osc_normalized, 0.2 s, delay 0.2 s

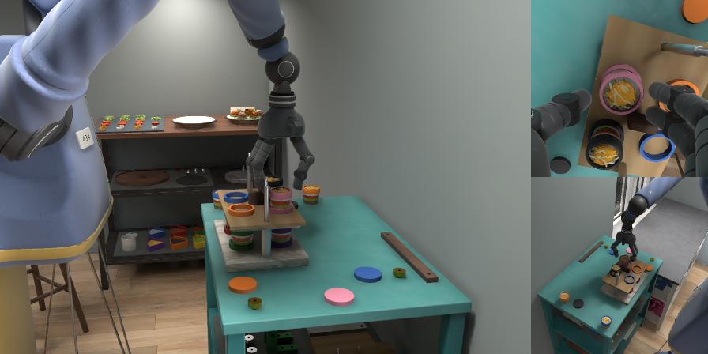R 602 -92 174, -1 -1 -100, -96 -29 1, 63, tips 0 -43 177, 15 42 178, -15 42 178. Base. Camera 454 -1282 530, 9 96 -27, 100 -9 0

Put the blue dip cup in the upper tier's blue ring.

[-0.101, 0.257, 0.038, 0.004, -0.001, -0.002, 0.16, 0.000, 0.000, 0.000, 0.000, 0.000, 0.000, 0.000, 0.000, 0.000, 0.000, 0.000, 0.000]
